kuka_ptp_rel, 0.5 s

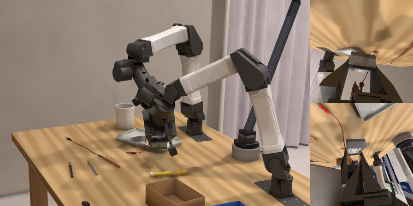R joints 19 6 97 77 44 -84, 310 -115 149, -23 68 -69, -96 -26 6, 4. L joints 44 18 101 30 53 -46, 321 -54 76, -12 -71 -69, 99 -17 1, 56. Camera 930 1443 658, -36 -90 -26, -93 37 2

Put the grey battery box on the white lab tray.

R: PTP_REL {A1 2.17, A2 1.16, A3 3.76, A4 -5.12, A5 -3.65, A6 5.23}
R: GRIP(0.0)
L: GRIP(45.7)
